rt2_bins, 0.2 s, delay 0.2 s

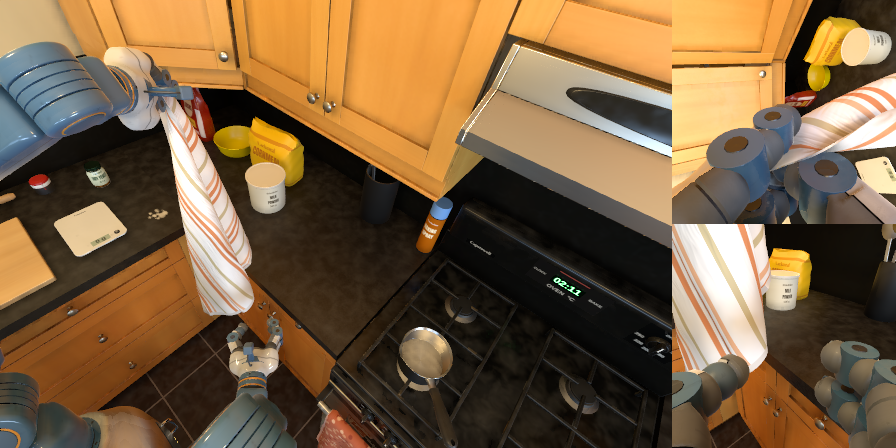R 457 35 1090, 66 74 -14, 74 -67 0, 47, tips 0 -36 116, 16 34 117, -15 34 118. L 495 257 1602, 66 62 -42, -25 -35 -90, 0, tips 0 -3 112, 24 2 114, -24 4 113. Camera 296 -293 1870, 53 41 -74, 67 -74 8

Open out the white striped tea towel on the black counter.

0 128 128 128 128 128 128 149 128 128 128 128 128 128 128 128 128 128 128 128 128 128 128 255 128 128 128 128 128 128 128 128 128
